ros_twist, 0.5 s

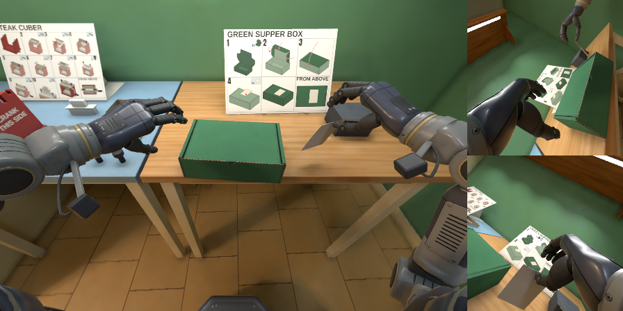R 477 -235 1046, 69 32 -64, 59 27 77, 34, tips 15 20 124, 21 68 125, 4 70 125, -12 68 122, -28 70 110. L 436 150 1015, 66 -28 -70, -35 71 -61, 84, tips 15 3 125, 21 -96 125, 4 -96 125, -13 -96 122, -28 -97 106. Base. Head 0 45. Camera 113 0 1271, 71 0 -71, 0 -100 0

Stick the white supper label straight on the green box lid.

right_twist: {linear: {x: 0.000, y: 0.000, z: 0.000}, angular: {x: 0.00, y: 0.00, z: 0.00}}
right_gripper: {position: 0.022}
right_thumb: {thumb_x: 0.000, thumb_y: 0.011, thumb_z: 0.000}
right_index: {index_x: 0.000, index_y: -0.009, index_z: 0.001}
right_middle: {middle_x: 0.000, middle_y: -0.011, middle_z: 0.000}
right_ring: {ring_x: 0.000, ring_y: -0.010, ring_z: 0.000}
right_little: {little_x: 0.000, little_y: -0.011, little_z: 0.000}
left_twist: {linear: {x: -0.057, y: -0.100, z: -0.040}, angular: {x: 0.51, y: -0.12, z: -0.44}}
left_gripper: {position: 0.084}
left_thumb: {thumb_x: 0.000, thumb_y: 0.000, thumb_z: 0.000}
left_index: {index_x: 0.000, index_y: 0.000, index_z: 0.000}
left_middle: {middle_x: 0.000, middle_y: 0.000, middle_z: 0.000}
left_ring: {ring_x: 0.000, ring_y: 0.000, ring_z: 0.000}
left_little: {little_x: 0.000, little_y: 0.000, little_z: 0.000}
cmd_vel: {linear: {x: 0.000, y: 0.000}, angular: {z: 0.000}}
head: {pan: 0.00, tilt: 0.00}
